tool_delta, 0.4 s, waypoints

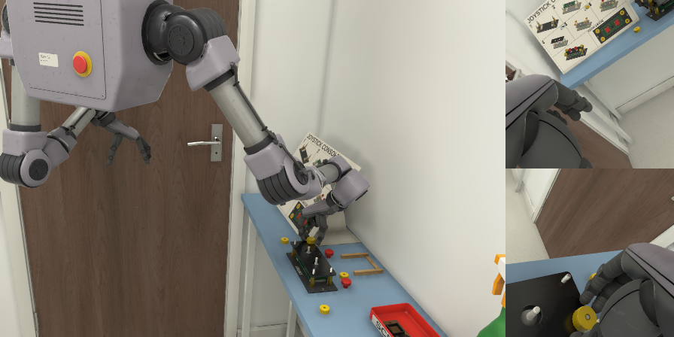R 214 620 1139, 2 100 0, -77 1 64, 30, tips 15 24 125, 22 69 126, 5 69 125, -11 40 66, -27 38 59. L -373 465 1306, 0 100 0, -94 0 -34, 96, tips 15 12 123, 26 -105 124, 5 -106 125, -16 -106 122, -40 -102 103. Base. Camera 1484, 2 34 94, 100 -6 0

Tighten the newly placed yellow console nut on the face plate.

R501502499498502484499t499501499i500499500m500500500r500500500l500500500 L500500499500500500500 B500500500
